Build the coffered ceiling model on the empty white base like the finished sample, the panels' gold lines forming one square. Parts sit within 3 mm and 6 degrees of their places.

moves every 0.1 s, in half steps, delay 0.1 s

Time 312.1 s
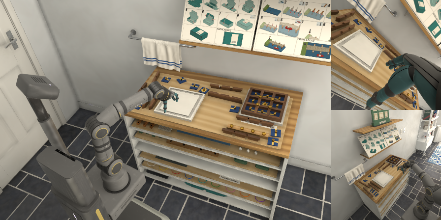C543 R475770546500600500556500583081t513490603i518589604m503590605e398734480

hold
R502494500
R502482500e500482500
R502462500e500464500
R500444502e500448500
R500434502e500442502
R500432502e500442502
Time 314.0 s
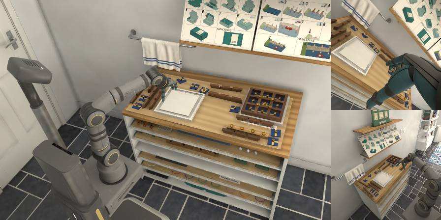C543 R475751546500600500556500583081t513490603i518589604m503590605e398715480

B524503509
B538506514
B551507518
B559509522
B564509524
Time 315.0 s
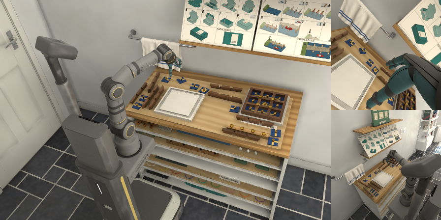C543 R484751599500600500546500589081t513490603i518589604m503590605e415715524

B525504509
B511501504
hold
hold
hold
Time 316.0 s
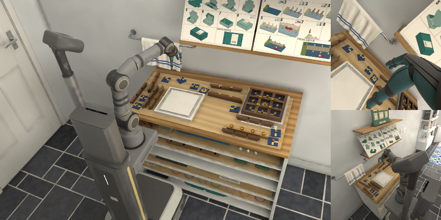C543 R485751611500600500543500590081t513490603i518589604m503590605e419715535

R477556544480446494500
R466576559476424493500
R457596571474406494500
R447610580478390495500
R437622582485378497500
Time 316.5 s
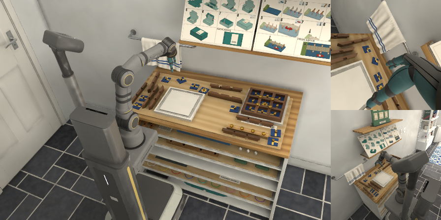C543 R479764621507599487501513599081t513490603i518589604m503590605e423716543

R431626582495372503500
R427626576504372507500
R426618570513380511500
R426606562520392514500
R434590550524408515500
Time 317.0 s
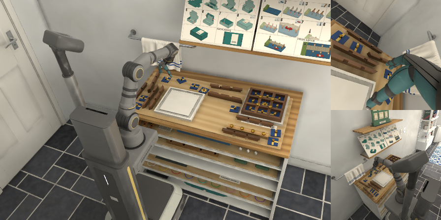C543 R466788636514599495427514567081t513490603i518589604m503590605e433722561

R443572540524428515500
R459550528519448512500
R475530516512470508500
hold
hold
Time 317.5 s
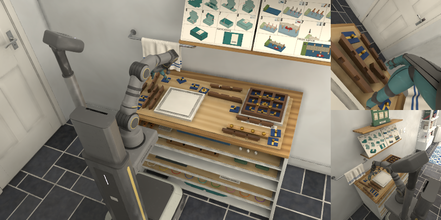C543 R456800643504599511405501532081t513490603i518589604m503590605e440729570

hold
hold
R495506513t500502501i500498501m500497500
R487516532t500508501i500492501m500492500
R475530559t500511501i500489501m500488500
R465540580t500513500i500488500m500488500
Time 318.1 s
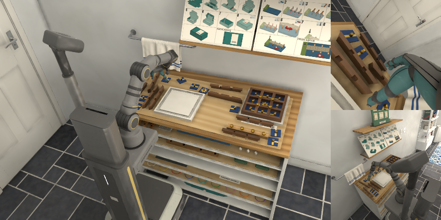C543 R455801646504599512405500531076t513495604i518583606m503584605e440730571

R458550596500500502500t500511500i500489500m500488500
R454556605t500512500i500489500m500488500
R455558607t500514500i500489500m500488500
R457558600t500512500i500489500m500489500
R465554582t500507499i500496499m500498499
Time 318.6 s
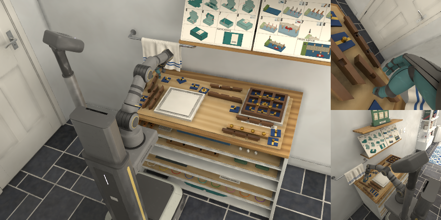C543 R448810663503599511405500531043t513512605i518567606m503567605e441743584

R474546557t500499500i500498500m500499500
R485532534t500499500i500499500m500499500
R493516516t501511498i500491499m500495499
Rt500501500i500498500m500498500
Rt500505499i500496499m500498500
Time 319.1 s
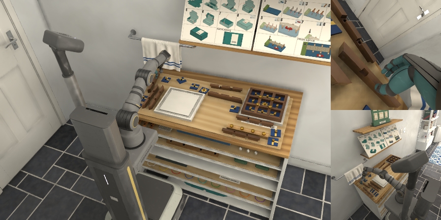C543 R443818675503599511405500531024t513522604i518557605m504560605e440756592

Rt499497501i500503501
hold
hold
Rt500499500
hold
R502498500
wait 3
R500512498500498500500
R500528498t500503500i500495499m500498500
R500540498t500505500i500493499m500496500
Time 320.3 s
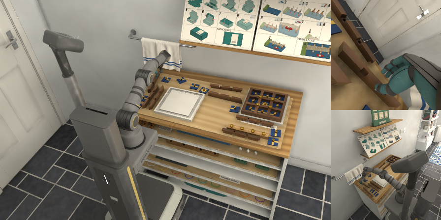C543 R443819675503599512405500531027t512520604i518559606m504559605e440756592

R502544500m500496500
R502532500t500504500i500496500m500496500
Rt500504500i500496500m500496500
Rt500504500i500496500m500496500
Rt500499500i500501500m500496500
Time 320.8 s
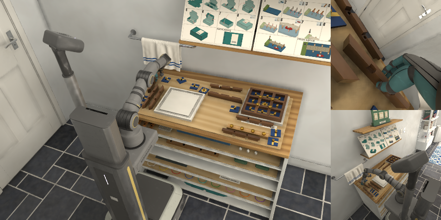C543 R443825675503599512405500530015t513525604i518552605m504553605e441759593

Ri500501500m500496500
Rt500504499i500498499m500501500
hold
R500500500
R500498500i500498500
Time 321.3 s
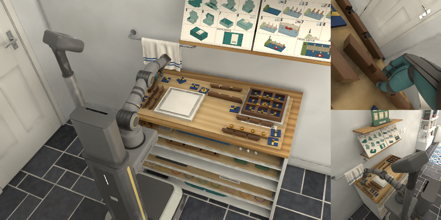C543 R443826675503599512405500530014t512525605i518551605m504551605e441759593

R500482498m500499500
R503462495
R508436480e492450481
R515420460500502498500
R523428429497504495500
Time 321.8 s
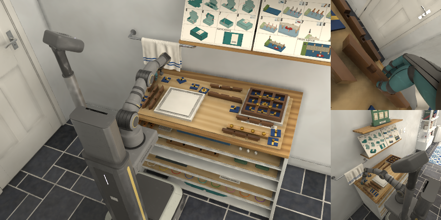C543 R443822674503599512405500530014t512526604i518551606m504552605e441757592

R532446400495508489500
R538468380493510485500
R542482371492510483500
R543490367493510485500
R541494367493510485500
